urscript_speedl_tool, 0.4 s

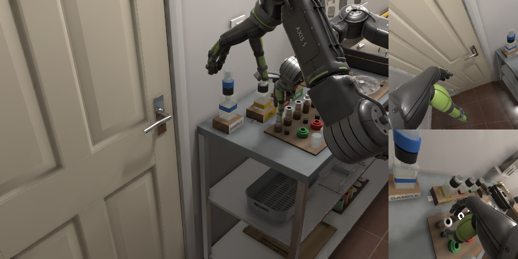R 272 724 1239, 1 100 0, 5 0 100, 40, tips 15 19 124, 24 74 125, 6 74 125, -10 40 66, -22 40 60. L 88 389 837, 0 100 0, 86 0 -52, 96, tips 15 12 123, 21 -106 124, 4 -106 125, -13 -107 122, -28 -104 102. Base. Camera 831, -2 54 84, 100 4 0

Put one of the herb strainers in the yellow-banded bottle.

speedl(in_tool([-0.003, 0.002, 0.021, 0.00, 0.00, 0.00]), a=5) # right
rq_move(153) # right
set_thumb([0.000, 0.008, 0.000]) # right
set_index([0.000, -0.003, 0.000]) # right
set_middle([0.000, -0.002, 0.000]) # right
set_ring([0.000, 0.000, 0.000]) # right
set_little([0.000, 0.000, 0.000]) # right
speedl(in_tool([0.000, 0.000, 0.000, 0.00, 0.00, 0.00]), a=5) # left
rq_move(0) # left
set_thumb([0.000, 0.000, 0.000]) # left
set_index([0.000, 0.000, 0.000]) # left
set_middle([0.000, 0.000, 0.000]) # left
set_ring([0.000, 0.000, 0.000]) # left
set_little([0.000, 0.000, 0.000]) # left
set_base([0.000, 0.000, 0.000])
